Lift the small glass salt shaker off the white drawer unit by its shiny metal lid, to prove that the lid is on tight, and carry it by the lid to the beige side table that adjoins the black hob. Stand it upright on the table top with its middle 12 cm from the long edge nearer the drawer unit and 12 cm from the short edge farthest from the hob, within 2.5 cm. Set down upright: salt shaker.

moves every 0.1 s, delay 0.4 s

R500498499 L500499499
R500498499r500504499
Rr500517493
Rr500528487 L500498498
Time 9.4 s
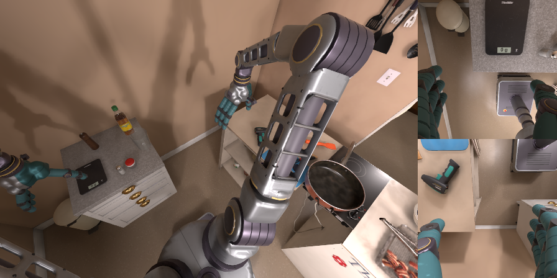C554 R536679431500600500420500440202t500381732i537616735m500616735r463616735e556539334 L300704320500600500581500559202t500620732i537383734m500383734r463383734e372557259

Rr500537478
Rr500527482
Rr500519486
Rr500510492
hold
Rt500501500
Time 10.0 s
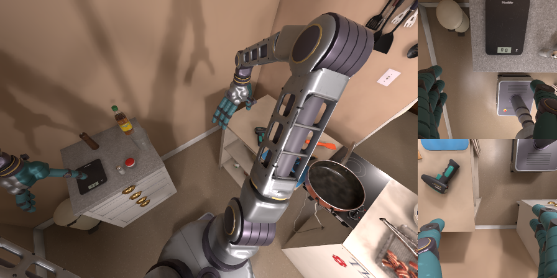C554 R535679431500600500420500440202t500381732i537616735m500616735r463651718e556539334 L300704320500600500581500559202t500620732i537383734m500383734r463383734e372557258

R496499497t500506500i500494500m500494500 L498496497
R489500495t500511500i500489500m500489500 L495493495
R479500492t500511500i500489500m500489500 L490488491
R470501489t500509499i500489499m500489499 L485485487
R463503486500498500500t500507499i500489499m500489499 L480481485
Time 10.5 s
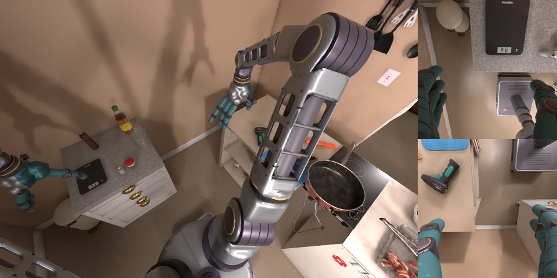C554 R535679431500600500420500440202t500381732i537616735m500616735r463665706e556539334 L300704320500600500581500559202t500620732i537383734m500383734r463383734e372557258

R457504485500495500500t500506500i500489500m500489500 L478479483
R455505484500493500500t500507500i500488500m500488500 L479479484
R454505485500493500500t500508500i500487500m500487500 L482482485
R454505485500493501500t500508500i500488500m500488500 L485484488
R454505485500494501500t500509500i500488500m500488500 L487487489
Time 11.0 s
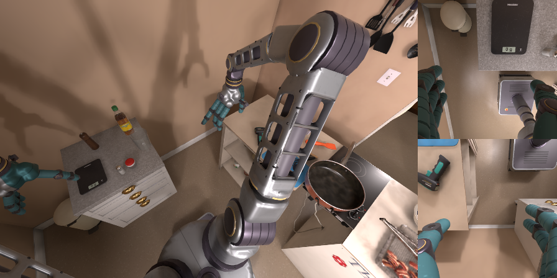C554 R521681426500600500421500439172t500396732i537596734m500596734r463665706e553538334 L293696315500600500581500559202t500620732i537383734m500383734r463383734e370556254

R455505484499494501500t500509500i500488500m500488500 L491490491
R454505484499493501500t500510500i500488500m500488500 L494492494
R454505485500493501500t500510500i500488500m500488500 L497494497
R455505485500494501500t500511500i500488500m500488500
R455505485500494502500t500511500i500488500m500488500
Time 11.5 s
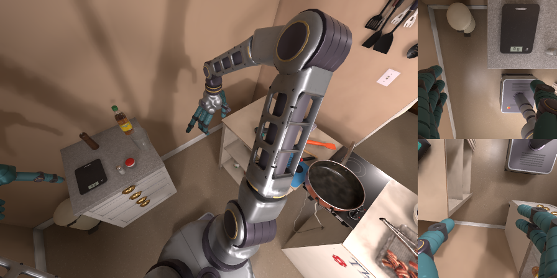C554 R496685418501600500429501430142t500407732i537578734m500578734r463665706e546539338 L284688308500600500581500559202t500620732i537383734m500383734r463383734e369556250

R455505485500493502500t500511500i500488500m500488500
R455505485500493501500t500511500i500488500m500488500 L501498499
R455505485500493501500t500510500i500489500m500489500
R454505485500494501500t500511500i500495500m500495500
R455505485500494501500t500512500i500496500m500496500
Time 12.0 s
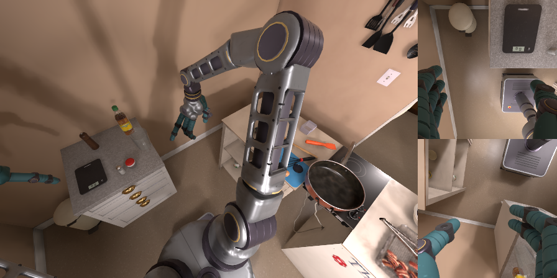C554 R471689410501600500438501422109t500422732i537560734m500559734r463665706e536541343 L282687307500600500581500559202t500620732i537383734m500383734r463383734e369556250

R455505485500493502500t500512500
R455505485500493502500t500512500
R456505485500494501500t500501500
R456505485501494501500t500506499i500494499m500494499r500497502
R455505485501493502500t500503500i500499500m500499500r500499500
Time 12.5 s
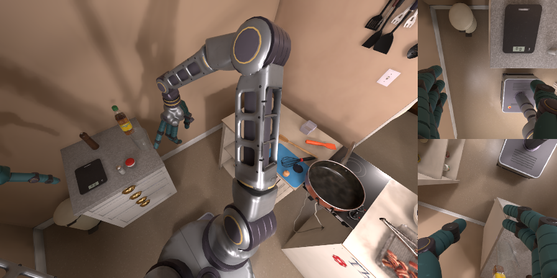C554 R446692402501600500448500414082t500438732i537548735m500548735r463665706e522546349 L282687307500600500581500559202t500620732i537383734m500383734r463383734e369556250

R455505485500493502500t500506500i500501500m500501500r500501499
R456505485500494501500t500503499i500501500m500501500r500502499
R455505486501494501500t500503500i500502500m500502500r500501499
R455505486501493502500
R456505486501493502500
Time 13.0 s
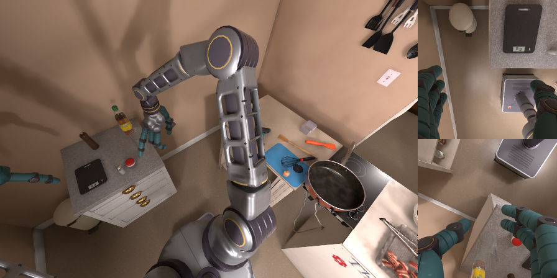C554 R421696394501600500459500409069t500447732i537544734m500544734r463662708e506552353 L282687307500600500581500559202t500620732i537383734m500383734r463383734e369556250

R456505486501494502500
R455505485501494502500
R455505485501494501500
R456506486501493501500
R456507486501493502500
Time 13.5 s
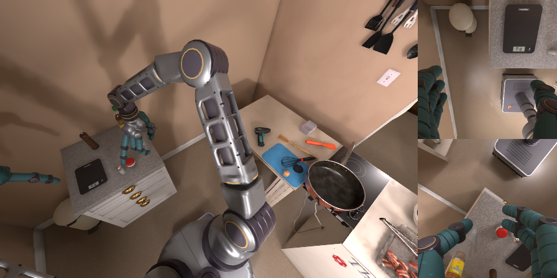C554 R396699386501600499471500404068t500450732i537547734m500547734r463664706e488561355 L283687307500600500581500559202t500620732i537383734m500383734r463383734e369556250

R457509486501494502500
R458512486501495502500
R458515486
R462518488
R466521489
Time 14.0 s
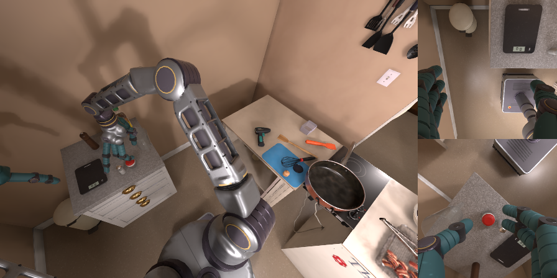C554 R371703378502600499483499402068t500451732i537547734m500547734r463664706e469573353 L283687307500600500581500559202t500620732i537383734m500383734r463383734e370555250

R473523491
R480523494
R487521496
R491519497
R495515499
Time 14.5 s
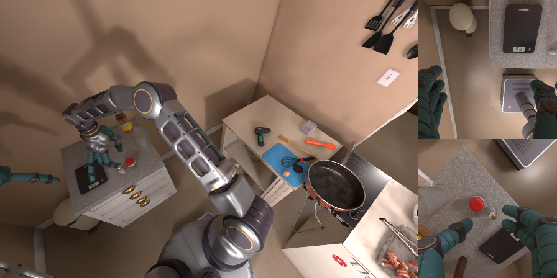C554 R350714371502600499486499401068t500451732i537547734m500547734r463664706e450589349 L283687307500600500581500559202t500620732i537383734m500383734r463383734e370555250

R498511500
R501507500
hold
R502498500
hold
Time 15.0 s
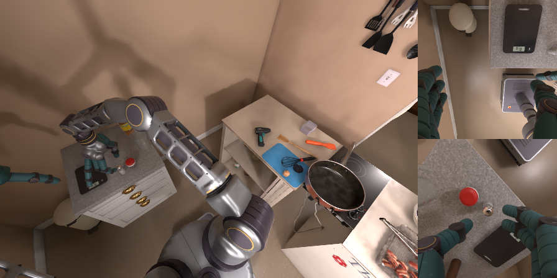C554 R343725369501600500486500401068t500451732i537547734m500547734r463664706e445597347 L283687307500600500581500559202t500620732i537383734m500383734r463383734e370555250

hold
R501498500
hold
L503496499
hold
